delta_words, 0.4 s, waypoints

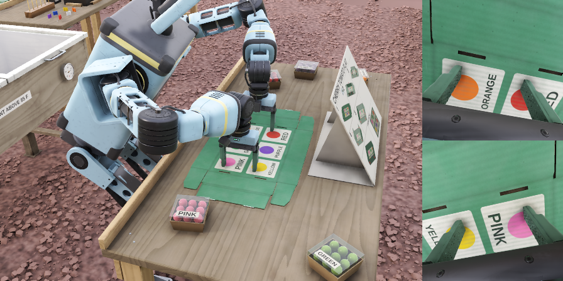R 56 821 1163, 0 100 -1, -94 0 33, 89. L 136 821 1401, 0 100 -1, 94 0 -33, 90. Base. Camera 1636, -2 53 85, 100 4 0

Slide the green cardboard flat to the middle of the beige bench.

R right 11 down 6 away 72 tipaway 0 open 1 L right 10 down 6 away 73 tipaway 0 open 1 B500500500
